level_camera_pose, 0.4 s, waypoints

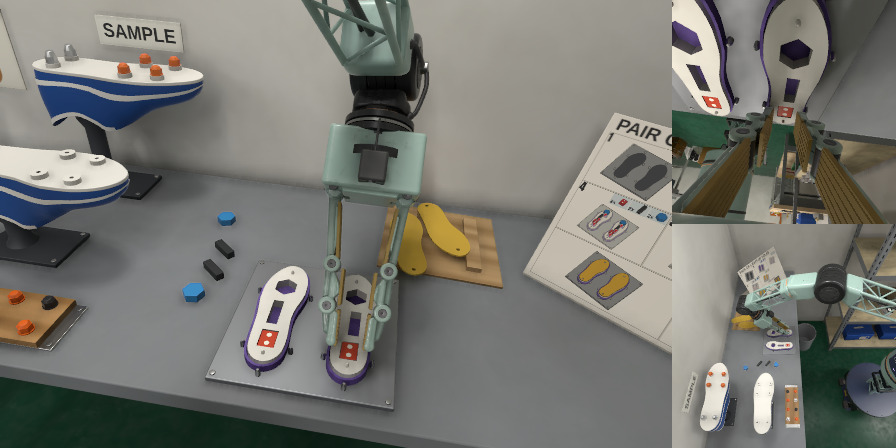R 46 400 368, -9 74 -67, 99 0 -14, 31. Camera 453, 4 56 83, 100 -7 0
R511600342491574433599500486031

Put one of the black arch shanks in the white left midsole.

R512598344
